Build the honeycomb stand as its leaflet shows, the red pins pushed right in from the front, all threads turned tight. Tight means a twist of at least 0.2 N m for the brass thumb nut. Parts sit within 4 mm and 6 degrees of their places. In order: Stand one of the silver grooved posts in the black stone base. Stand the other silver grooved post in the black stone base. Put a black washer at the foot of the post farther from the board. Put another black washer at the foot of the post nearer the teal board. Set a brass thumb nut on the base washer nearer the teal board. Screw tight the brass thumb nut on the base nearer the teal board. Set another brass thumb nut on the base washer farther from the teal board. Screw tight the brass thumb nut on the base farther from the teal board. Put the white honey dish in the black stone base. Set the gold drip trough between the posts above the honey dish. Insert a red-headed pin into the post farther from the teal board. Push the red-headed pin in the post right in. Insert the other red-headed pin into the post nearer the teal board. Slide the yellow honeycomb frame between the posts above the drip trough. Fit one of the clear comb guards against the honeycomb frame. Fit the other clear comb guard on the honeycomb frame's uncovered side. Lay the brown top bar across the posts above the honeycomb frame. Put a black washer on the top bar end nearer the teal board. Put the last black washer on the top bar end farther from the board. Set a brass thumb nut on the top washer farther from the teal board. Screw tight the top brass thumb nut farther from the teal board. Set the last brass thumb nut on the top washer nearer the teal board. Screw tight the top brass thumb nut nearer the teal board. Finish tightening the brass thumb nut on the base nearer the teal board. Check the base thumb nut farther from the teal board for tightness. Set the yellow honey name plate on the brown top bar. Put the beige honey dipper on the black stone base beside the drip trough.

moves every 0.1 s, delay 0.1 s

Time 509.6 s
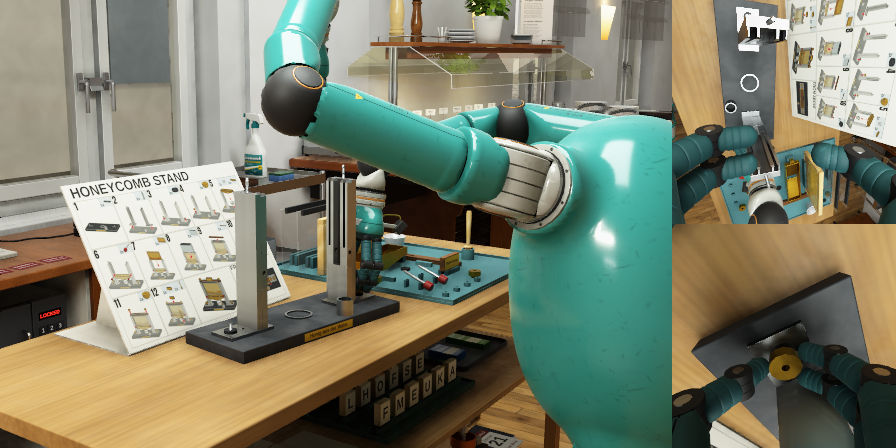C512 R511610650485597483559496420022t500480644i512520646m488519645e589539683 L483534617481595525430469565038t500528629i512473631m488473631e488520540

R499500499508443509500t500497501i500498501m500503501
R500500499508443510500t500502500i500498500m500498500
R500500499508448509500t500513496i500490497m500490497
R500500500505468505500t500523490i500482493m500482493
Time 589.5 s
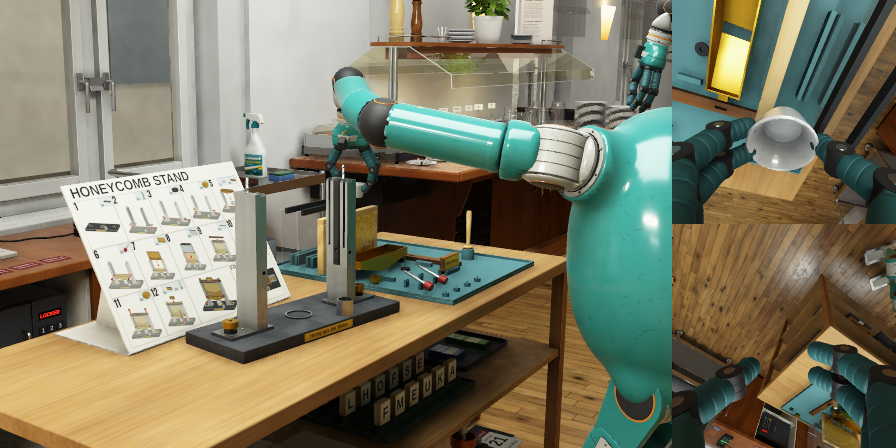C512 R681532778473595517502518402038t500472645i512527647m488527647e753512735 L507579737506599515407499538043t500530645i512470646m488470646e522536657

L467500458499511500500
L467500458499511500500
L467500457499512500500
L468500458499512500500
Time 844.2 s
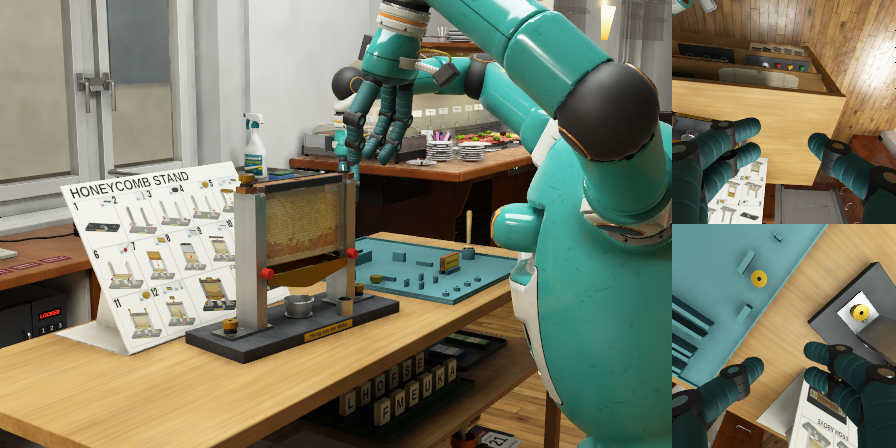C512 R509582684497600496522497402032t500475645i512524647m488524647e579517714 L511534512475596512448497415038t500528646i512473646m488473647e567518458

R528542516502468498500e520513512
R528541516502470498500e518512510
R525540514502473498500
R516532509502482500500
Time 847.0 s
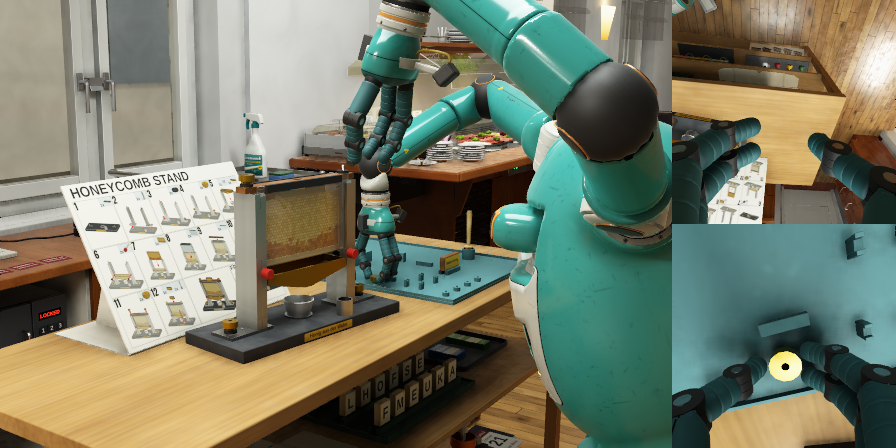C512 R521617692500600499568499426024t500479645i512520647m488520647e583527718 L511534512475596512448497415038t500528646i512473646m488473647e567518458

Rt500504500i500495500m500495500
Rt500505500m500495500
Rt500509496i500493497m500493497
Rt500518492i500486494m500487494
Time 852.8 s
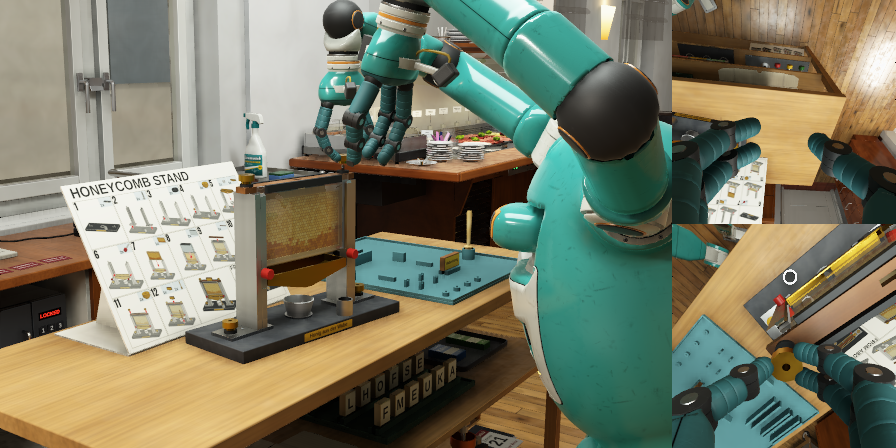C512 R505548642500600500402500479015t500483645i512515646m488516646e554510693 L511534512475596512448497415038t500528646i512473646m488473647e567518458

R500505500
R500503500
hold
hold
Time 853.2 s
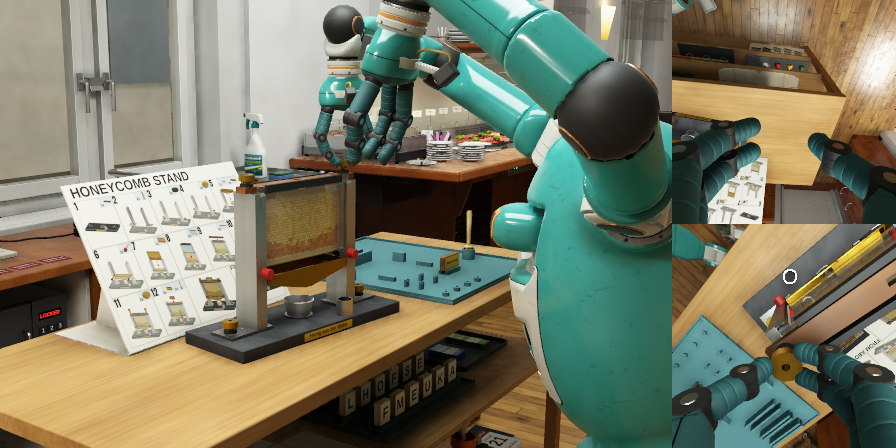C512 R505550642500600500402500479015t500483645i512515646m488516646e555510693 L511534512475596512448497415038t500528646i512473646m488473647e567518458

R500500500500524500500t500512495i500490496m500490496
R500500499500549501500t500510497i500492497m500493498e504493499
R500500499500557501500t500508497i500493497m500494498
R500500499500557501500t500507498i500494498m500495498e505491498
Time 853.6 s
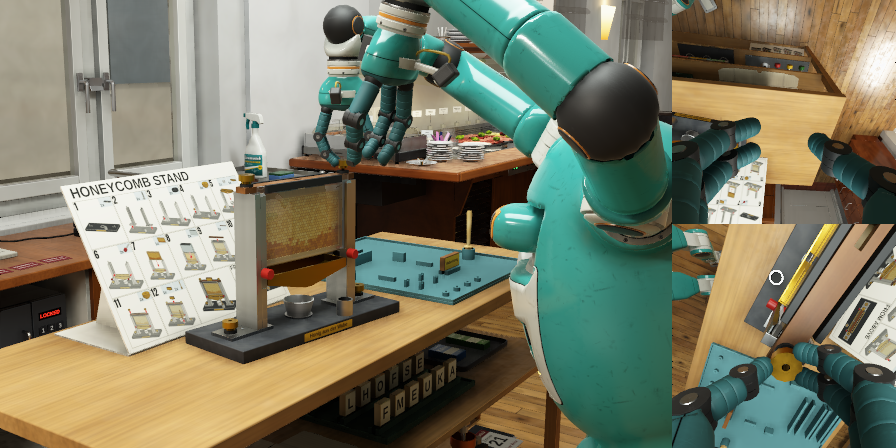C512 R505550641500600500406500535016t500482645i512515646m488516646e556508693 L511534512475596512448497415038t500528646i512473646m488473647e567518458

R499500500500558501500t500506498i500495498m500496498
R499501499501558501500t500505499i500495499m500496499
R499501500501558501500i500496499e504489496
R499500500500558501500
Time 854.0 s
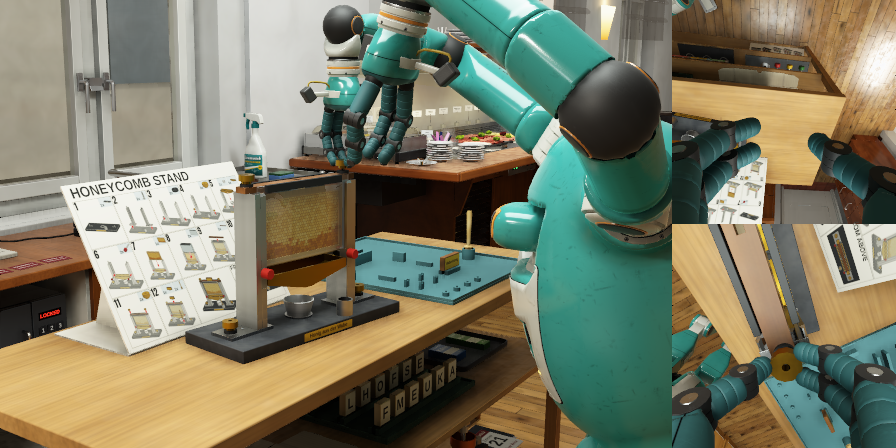C512 R504550641500600500467500595017t500482645i512516646m488517646e558504691 L511534512475596512448497415038t500528646i512473647m488473647e567518458

R499500500500558501500t500505498m500496499
R499500500500558501500t500504499i500497499m500497499
R500501500500557501500t500503499e505491496
R500500501500557501500t500502499m500498499
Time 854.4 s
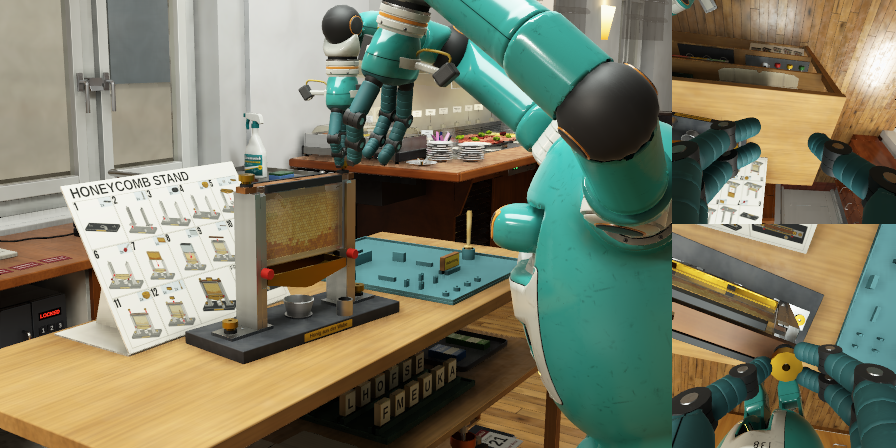C512 R504550641500600500552500586017t500482645i512516646m488517646e559501690 L511534512475596512448497414038t500528646i512473646m488473647e567518458

R500500501501558501500i500498499e505489494
R500501501501558500500
R500500501500558501500t500505498i500497499m500497499
R500500501500558501500t500507498i500495499m500496499e505490494
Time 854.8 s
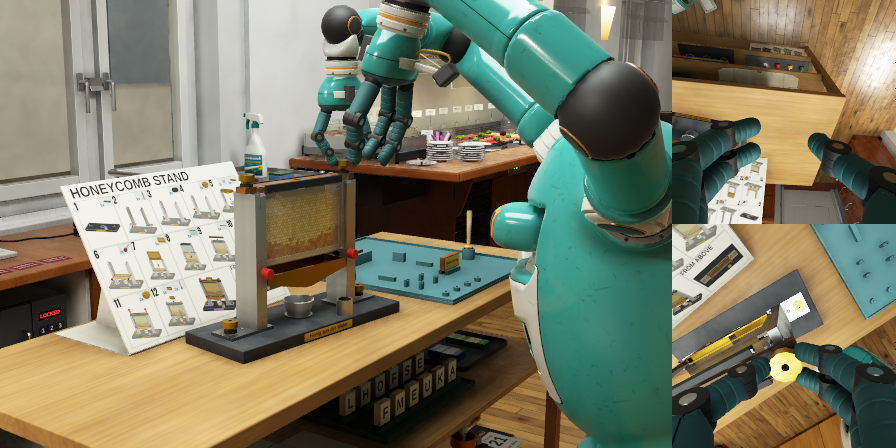C512 R504550642500600500599500515018t500481645i512516646m488517646e562497688 L511534512475596512448497415038t500528646i512473646m488473647e567517458

R500500501501558501500t500508497m500494498
R500500501501558501500i500494498
R501500501500557501500e507489494
R501500501500557501500t500507498i500495498m500495499
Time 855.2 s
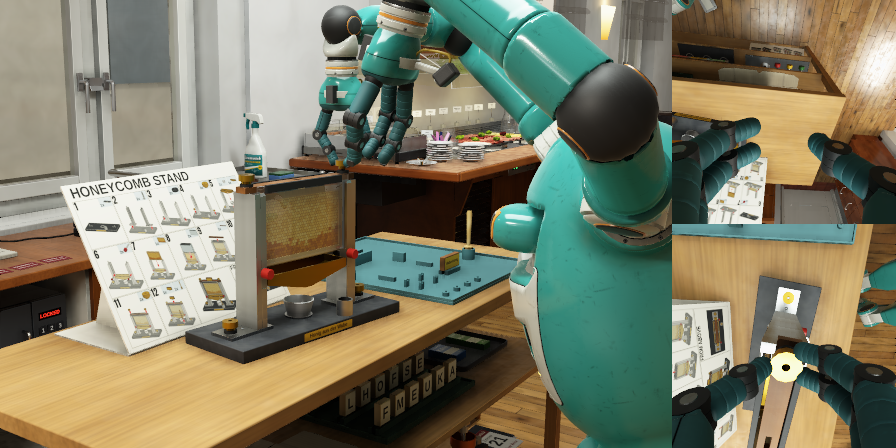C512 R504550642500600500575500433017t500482645i512516646m488517646e564492686 L511533512475596512448497415038t500528646i512473646m488473647e567518458

R501500501501558501500
R501500501501558501500t500505499i500496499m500496499
R501500500500557501500t500502500i500499500m500498500e503495496
R501500501500553501500t500499500i500501500m500501500
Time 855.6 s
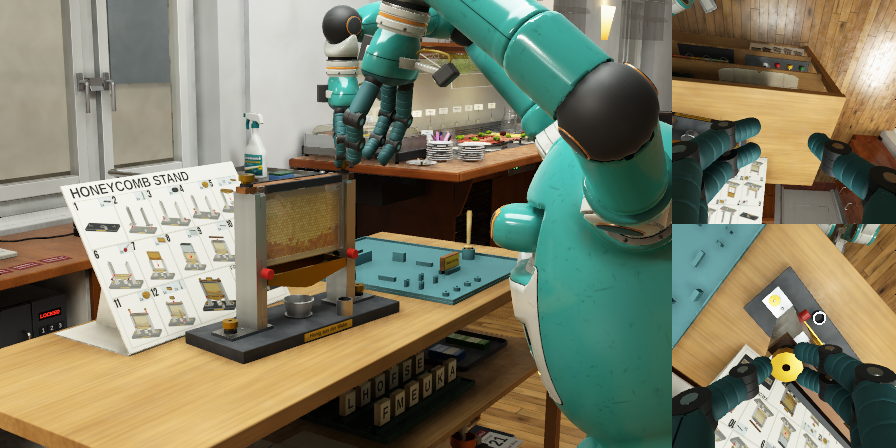C512 R504550642500600500497500400018t500482646i512516646m488517646e566488683 L511534512475596512448497415038t500528646i512473646m488473647e567518458

R500500501500534500500t500498500i500502500m500502500
R500500500t500496500i500503500m500503500
R500501500501502500500t500496499m500503499
Rt500498499i500503499
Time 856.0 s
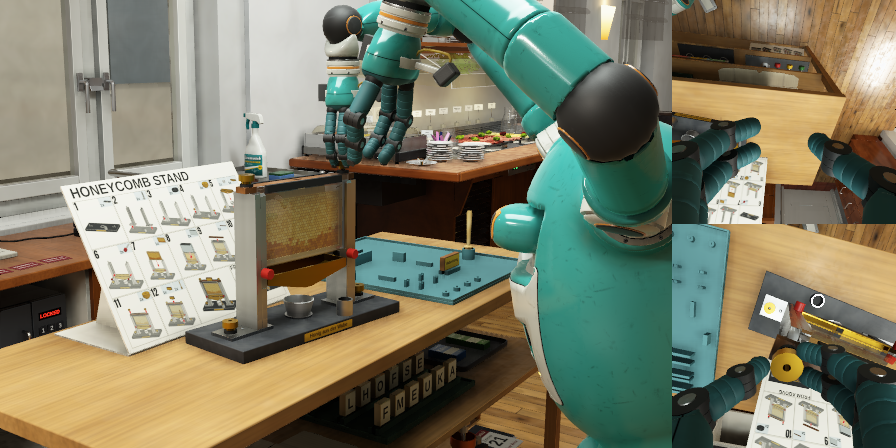C512 R505550642500600500467500406023t500479646i512519647m488520647e567487682 L511534512475596512448497415038t500528646i512473646m488473647e567518458

Ri500502500
R499500500499497500500
R499500500499478500500i500502500e494511510
R499500500500456499500t500499500
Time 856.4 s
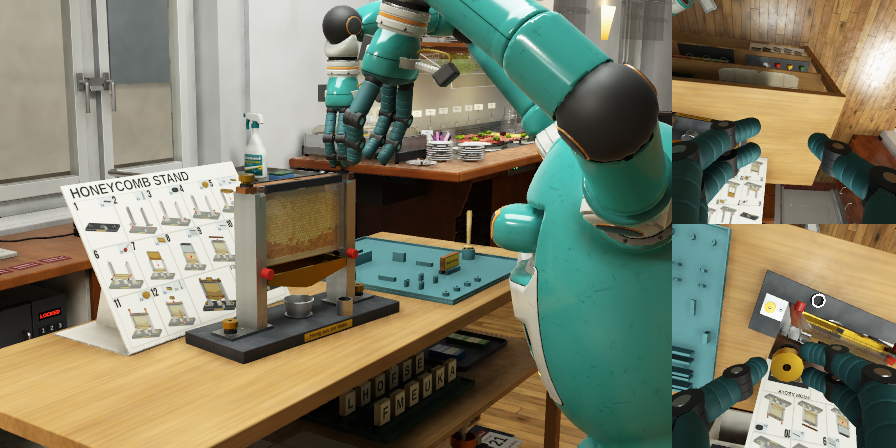C512 R504550642500600500481500402026t500478645i512521646m488522646e566489684 L511534512475596512448497414038t500528646i512473646m488473647e567518458

R498501501500446499500t500499501i500501500
R498501500499444499500m500501501
R499500499499444499500t500499501
R500500499500444499500
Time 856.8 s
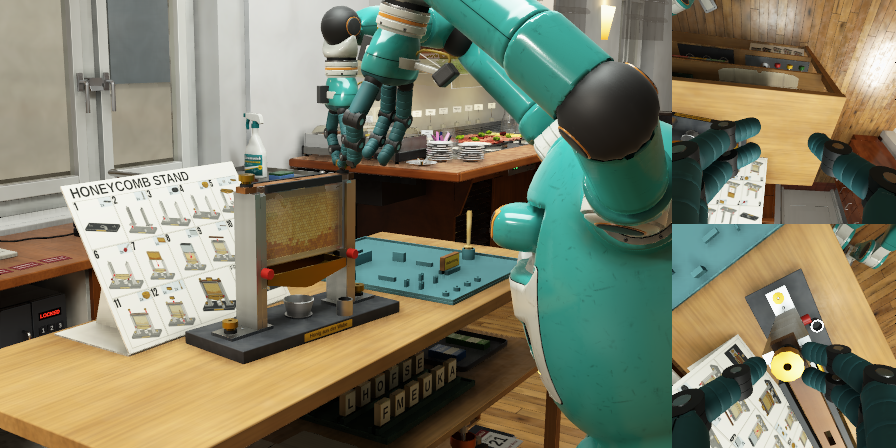C512 R504550642500600500560500420029t500477646i512522646m488523647e562495687 L511534512475596512448497415038t500528646i512473646m488473647e567518458

R500500499500443499500e497508505
R500500499499443499500
R500500499499443499500e498505503
R500499499500443499500
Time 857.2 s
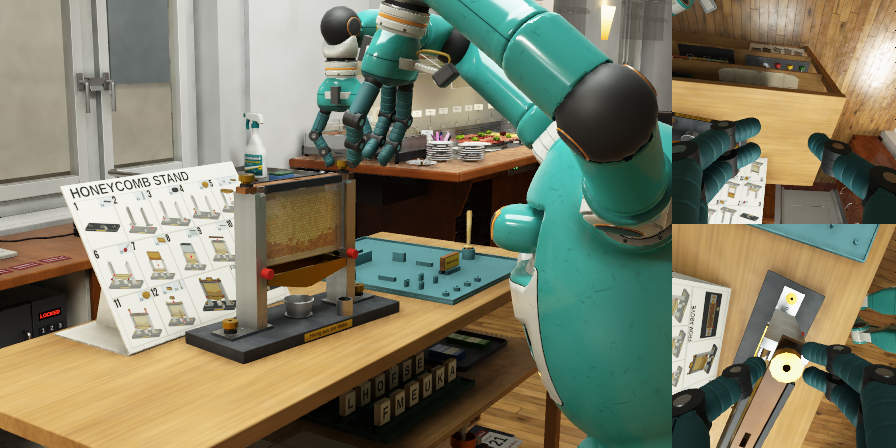C512 R504550642500600500600500493029t500477646i512522646m488523647e561498689 L511534512475596512448497415038t500528646i512473646m488473647e567518458

R500500499500443499500
R500501499499444499500e496508504
R500500499499444499500
R500500500500443500500
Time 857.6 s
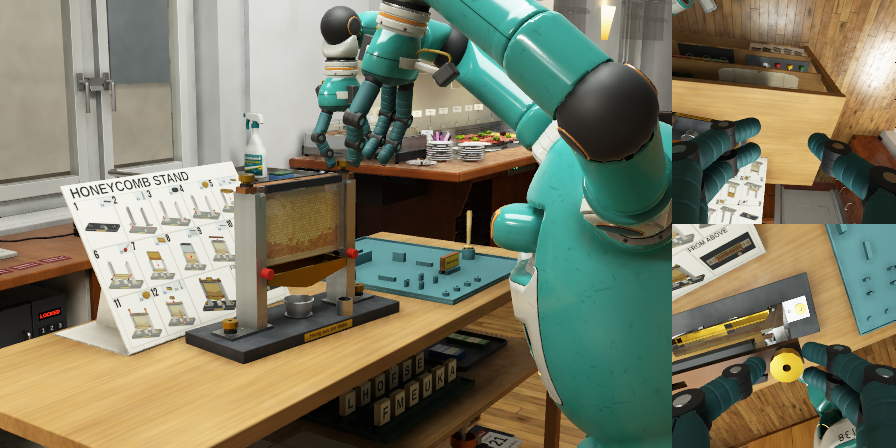C512 R504550641500600500570500571029t500477646i512522646m488523647e559502690 L511533512475596512448497415038t500528646i512473646m488473647e567518458

R500501500500443499500e496508503
R501500500499444499500
R501500500499444499500
R501500500500443499500
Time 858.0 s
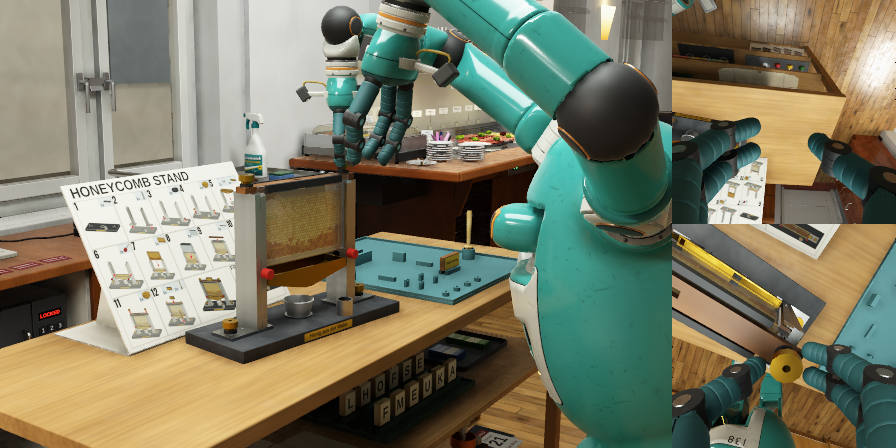C512 R504550641500600500492500600029t500477646i512522646m488523647e557506692 L511534512475596512448497415038t500528646i512473646m488473647e567518458

R501500500500443499500e498505502
R500500500500443499500
R500499500499443499500
R501500501499444499500
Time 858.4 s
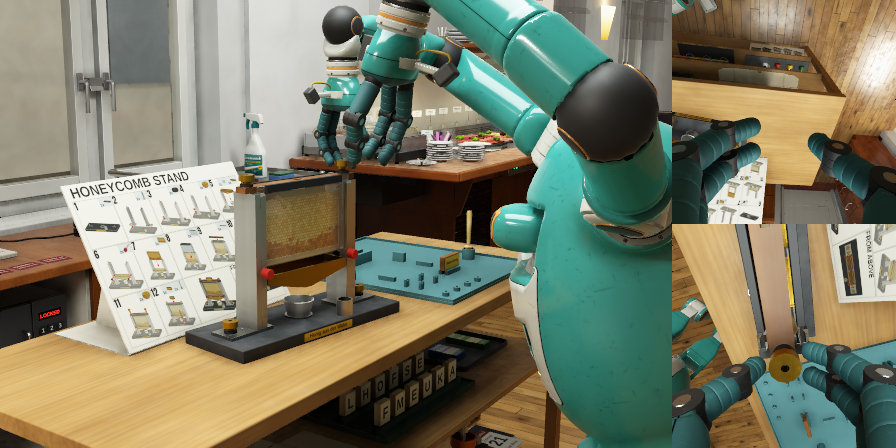C512 R505550641500600500419500558029t500477646i512522646m488523647e555509693 L511534512475596512448497415038t500528646i512473646m488473647e567518458

R500501501500444499500e497507502
R500500501500443499500t500504500i500497500m500496500
R500500500499443499500t500505500i500496500m500494500
R500500500499446499500i500495500e497508502
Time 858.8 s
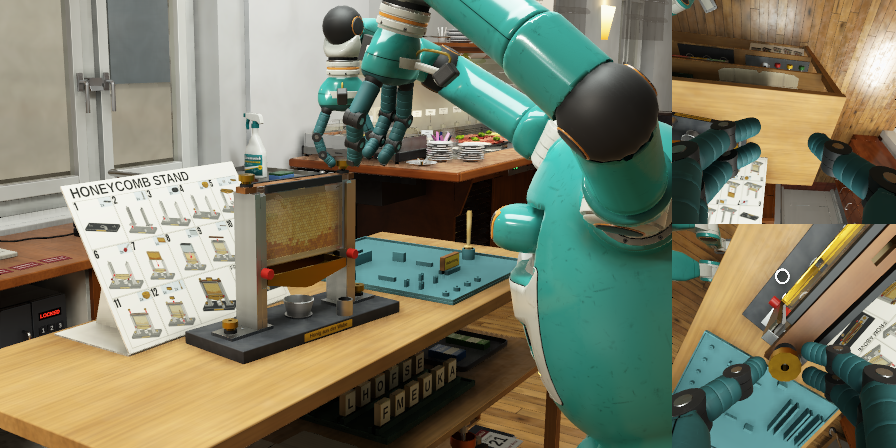C512 R505550642500600500401500487026t500478646i512521646m488521647e554512694 L511534512475596512448497415038t500528646i512473646m488473647e567518458

R500500501500466500500t500502499i500499500m500498499
R499500500500490500500t500505498i500498499m500497499
R499501499500519500500t500502500i500498500m500499500
R500500499501543501500t500503500m500498500e503492498
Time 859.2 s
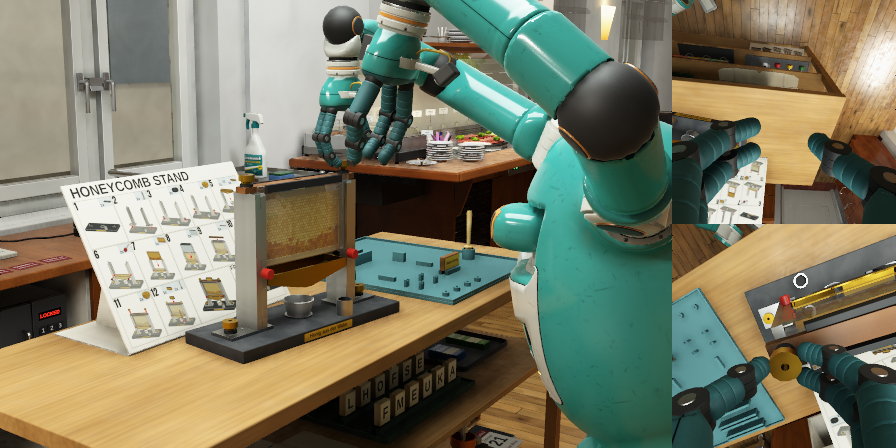C512 R505550642500600500409500460020t500481645i512518646m488517646e553514694 L511534512475596512448497415038t500528646i512473646m488473647e567518458

R500500499501554501500t500507498i500496499m500496499
R500500499500557501500t500512496i500493498m500493498
R499500499500557501500t500508497i500496498m500496498e505492499
R499500499500557501500t500506498i500497499m500497499
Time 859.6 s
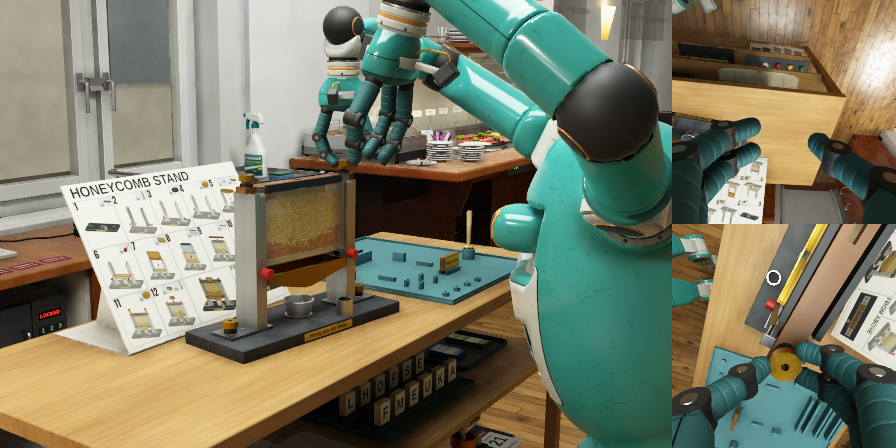C512 R505550642500600500409500541018t500482646i512517646m488516646e555510693 L511533512475596512448497415038t500528646i512473646m488473647e567518458

R499500499500557501500t500505498i500498499m500498499
R498500499500557501500t500503499m500499500e504492498
R498499499500557501500m500498499
R499499500501557501500t500505498e505490497
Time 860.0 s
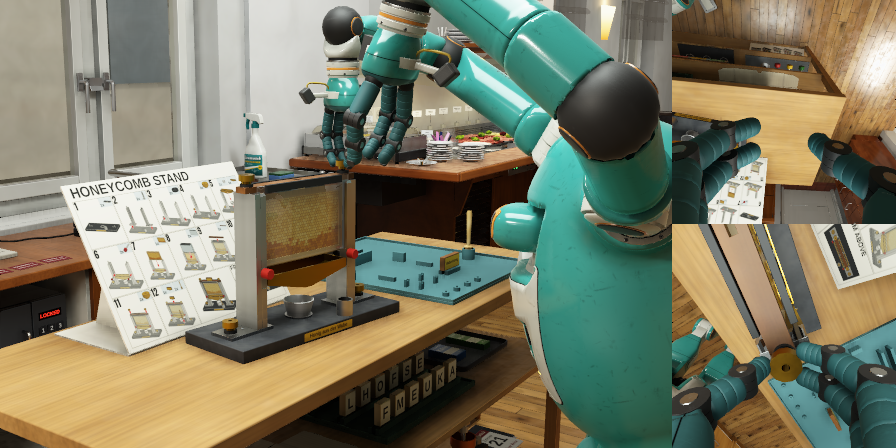C512 R505550641500600500462500592019t500481646i512518646m488517646e556507693 L511534512475596512448497415038t500528646i512473646m488473647e567518458

R498500500501557501500i500497499m500497499
R498500500500556501500t500506498i500496499m500496499
R499500501500557501500t500507498i500495499m500495499e504490497
R499499501501557501500i500494498m500494498
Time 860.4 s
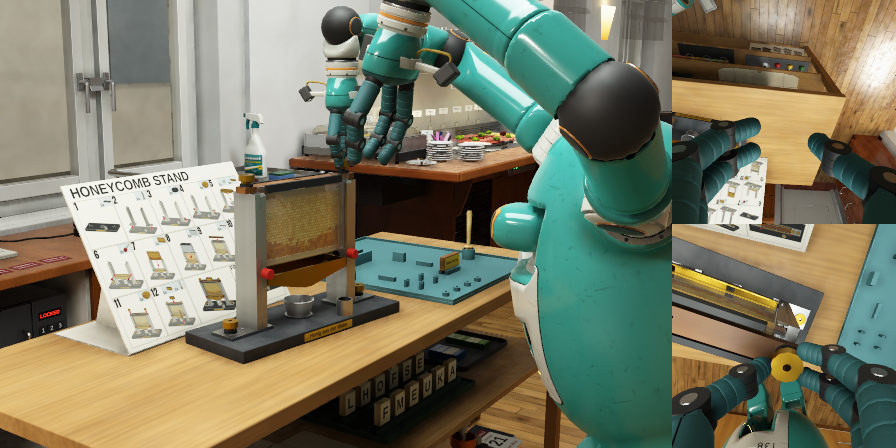C512 R504550641500600500555500584019t500482645i512518646m488517646e558503691 L511534512475596512448497415038t500528646i512473646m488473647e567518458

R499500501501557501500t500507497
R499500501500557501500t500506498i500495499e505491496 Le500500500
R499499501500556501500t500505498i500496499m500497499
R500499501501556501500t500504498i500497499
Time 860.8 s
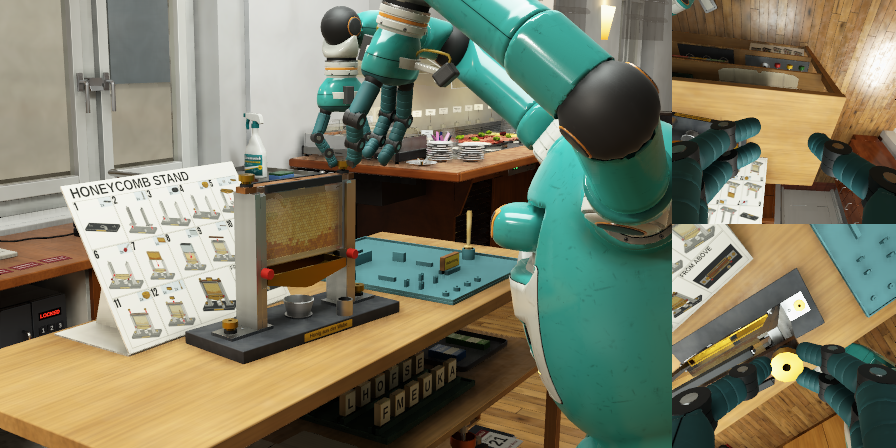C512 R504550641500600500599500513018t500482645i512518647m488517646e560499689 L511534512475596512448497415038t500528646i512473646m488473647e567517458

R500500501501557501500t500503499e506490495
R500500501500557501500
R501499501500557501500t500504499i500496499
R501499501501557501500t500505498m500496499e505490494
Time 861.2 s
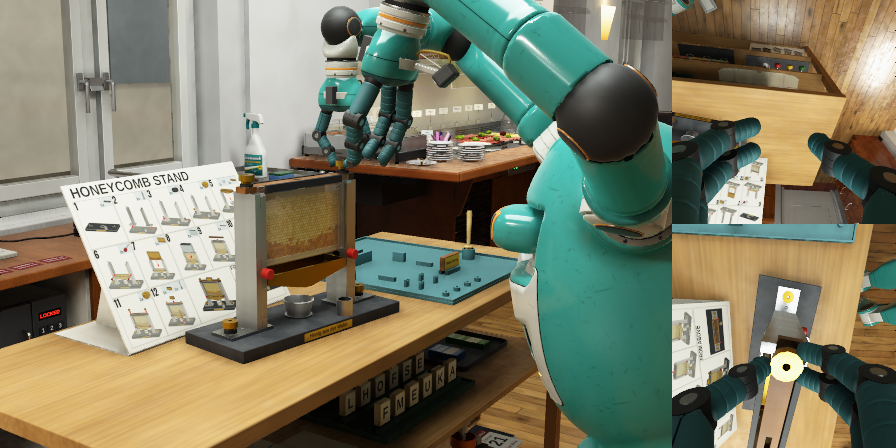C512 R504550642500600500581500442019t500482645i512518646m488517646e562496688 L511534512475596512448497415038t500528646i512473646m488473647e567518458

R500500501501556501500
R501500501500556501500t500504498i500497499m500497499e508487492
R501500500500557501500t500501500i500499500m500499500
R501499500501555501500t500499501i500501500m500501500
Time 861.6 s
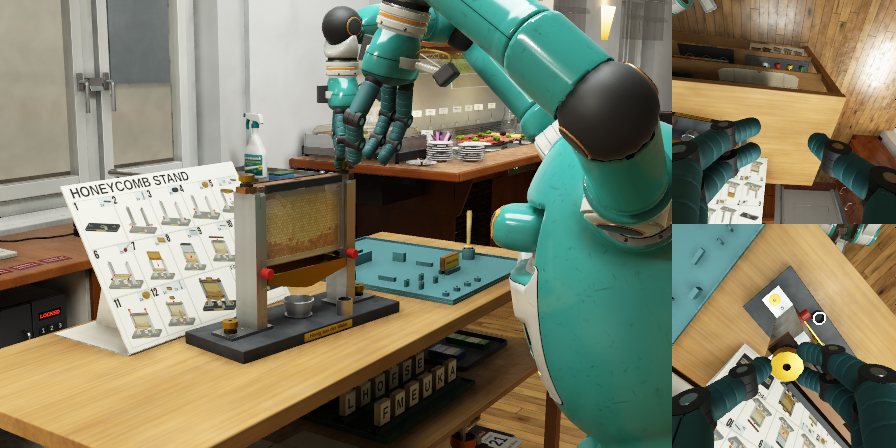C512 R504550642500600500498500400019t500482645i512518647m488517646e566490684 L511534512475596512448497415038t500528646i512473646m488473647e567518458

R500500500500535500500t500498500i500502500m500502500
R500500500500513500500t500497500i500503500m500503500
Rt500497500i500503500m500503500
Rt500497500
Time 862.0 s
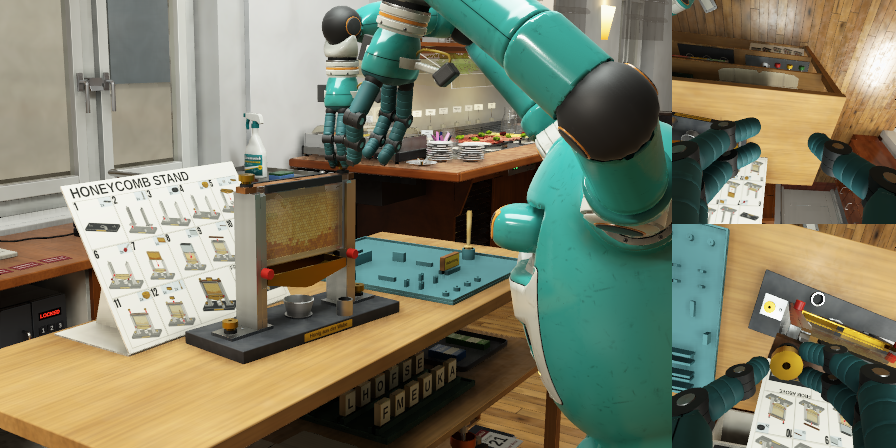C512 R504550642500600500467500406024t500479646i512521647m488520647e566488683 L511534512475596512448497415038t500528646i512473646m488473647e567518458

R500500500500497500500m500502500
R500500500500478499500e494511509
R500501500500456499500m500501500
R499501501499446499500
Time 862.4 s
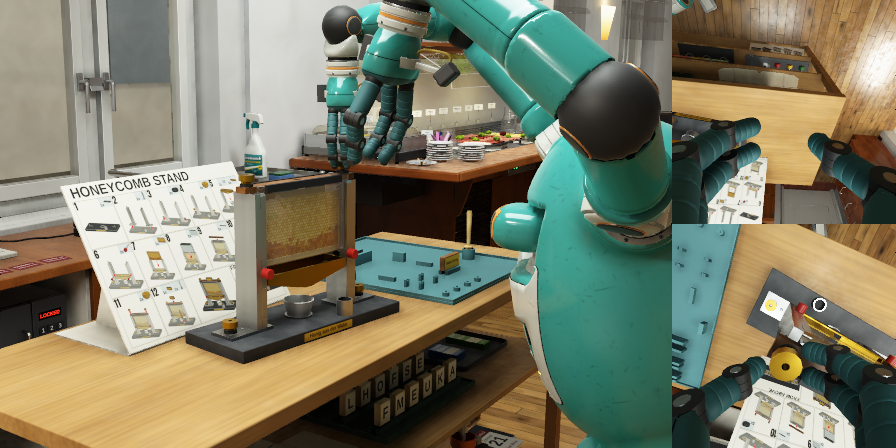C512 R504550642500600500500500400028t500477646i512522647m488522647e564492686 L511533512475596512448497415038t500528646i512473646m488473647e567517458

R499501500499444499500
R499500499499443499500
R499500499500443499500e494508503
R500500499500444499500
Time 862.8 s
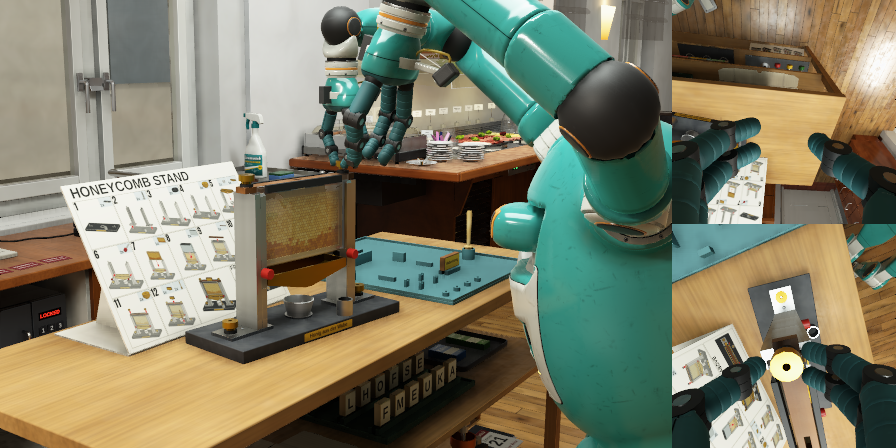C512 R504550642500600500568500427028t500477646i512522647m488522647e562496688 L511534512475596512448497415038t500528646i512473646m488473647e567517458

R500500499499443499500e497506503
R500501500499443499500
R500500499500444500500e497506503
R500499499500444500500
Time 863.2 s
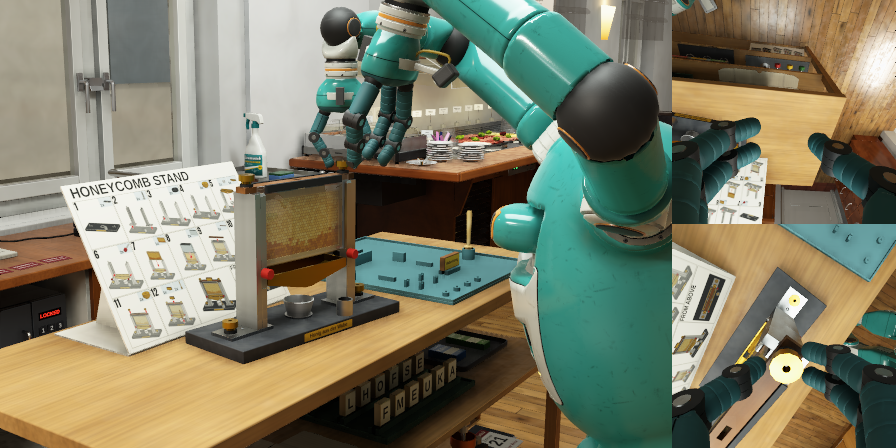C512 R504550642500600500599500515028t500477646i512522647m488522647e560500690 L511534512475596512448497415038t500528646i512473646m488473647e567518458

R501500499500443499500
R500500499500443499500e495508503
R500500500499443499500
R500500500499444499500
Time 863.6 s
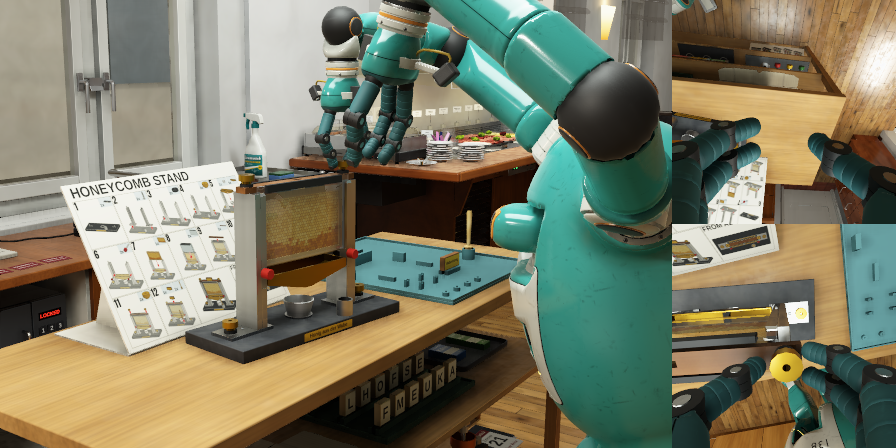C512 R504550641500600500553500585028t500477646i512522647m488522647e558504691 L511533512475596512448497415038t500528646i512473647m488473647e567518458

R501501500500444499500e496507502
R501500499500443499500
R501499499500443499500
R500500501500444499500e497508503
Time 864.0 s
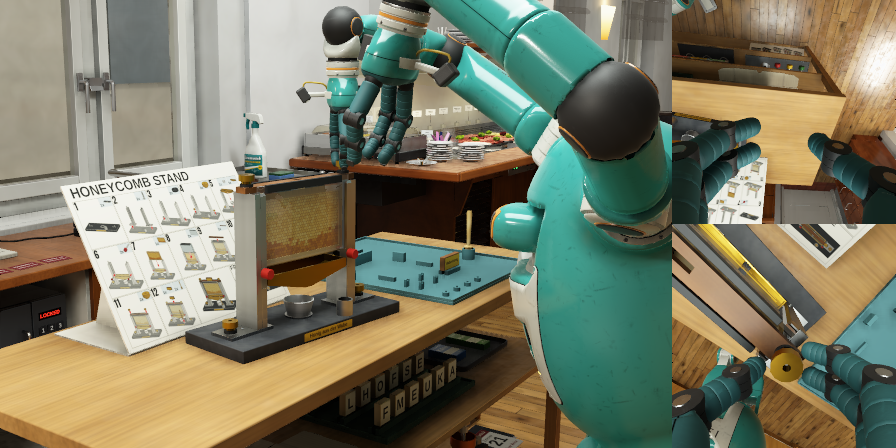C512 R504550641500600500470500596028t500477646i512522647m488522647e556507692 L511534512475596512448497415038t500528646i512473646m488473647e567518458

R500500501499443499500
R501500500499443499500
R501501500500444499500e497507502
R500500500500444499500
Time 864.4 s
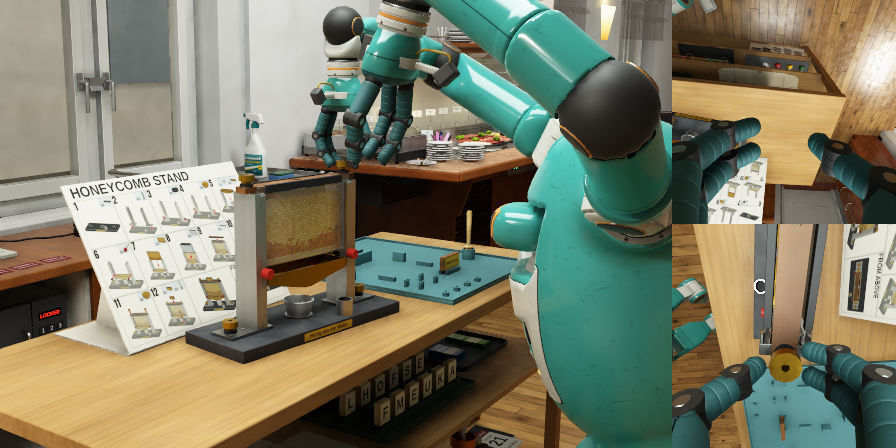C512 R505550641500600500413500549028t500477646i512522647m488522647e555510693 L511534512475596512448497415038t500528646i512473646m488473647e567517458

R500499501500443499500t500504500i500496500m500496500
R500500501500443499500t500503499i500498499m500498499e498506502
R500500501500446499500t500507498i500495499m500495499
R500500500500465499500t500501500i500499500m500499500
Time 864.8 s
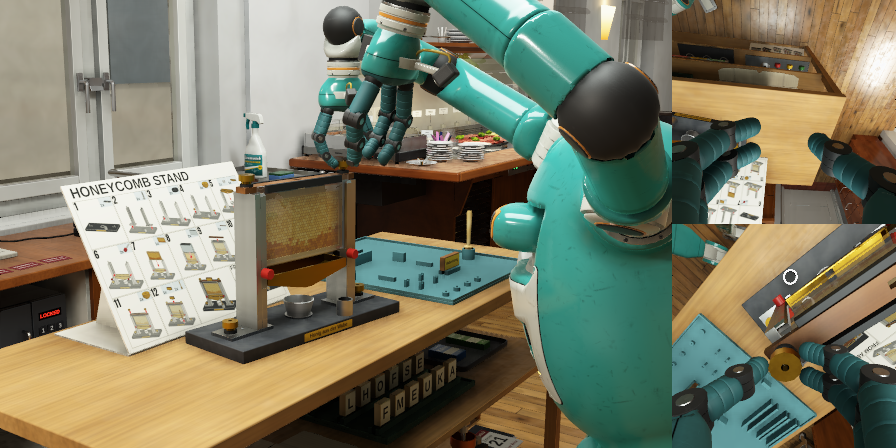C512 R505550642500600500406500467023t500479645i512520646m488520646e553513694 L511534512475596512448497415038t500528646i512473646m488473647e567518458

R499500500499490500500t500505499i500496499m500496499
R499500500500520501500t500509497i500494498m500494498
R500500499500544501500t500513495i500491497m500491497
R500500499500554501500i500493498e503492498
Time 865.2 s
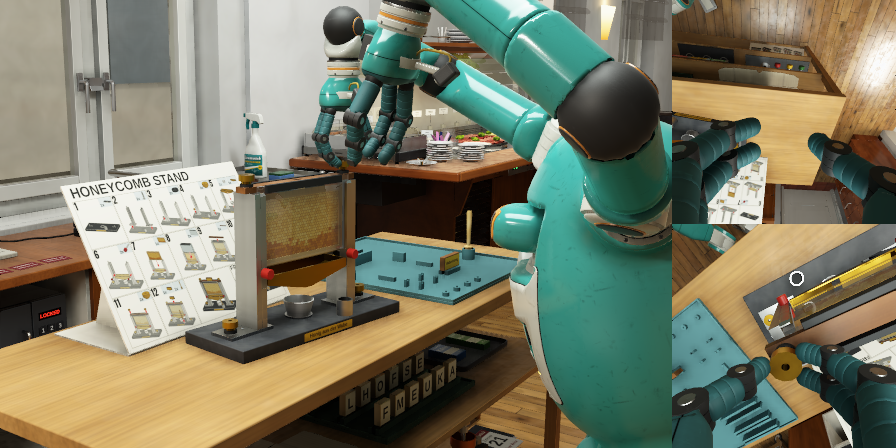C512 R505550642500600500402500479018t500482645i512516645m488517646e553514694 L511533512475596512448497415038t500528646i512473646m488473647e567518458

R499500499500556501500t500511496m500491497
R499500499500557501500e503491497
R499500499500557501500i500494498
R499500499500557501500e504490497
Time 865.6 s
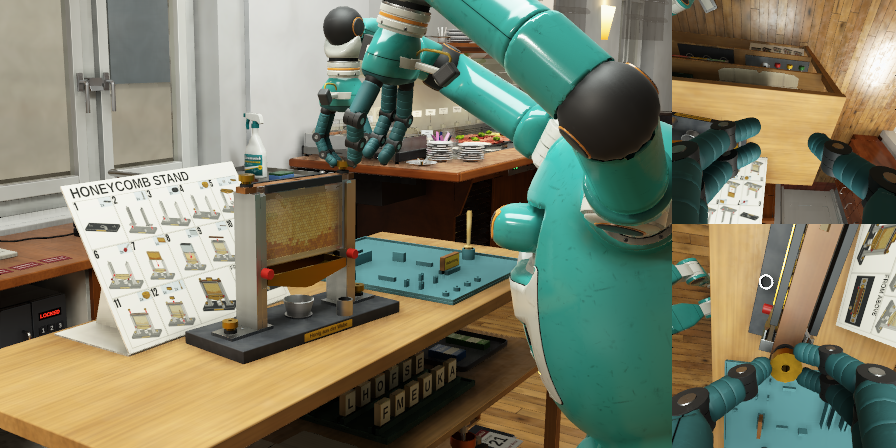C512 R505550641500600500420500560017t500482644i512516645m488517646e555510693 L511533512475596512448497415038t500528646i512473646m488473647e567518458

R499500499500557500500
R499500500500556501500
R499500500501556501500e505490497
R499500500501557501500
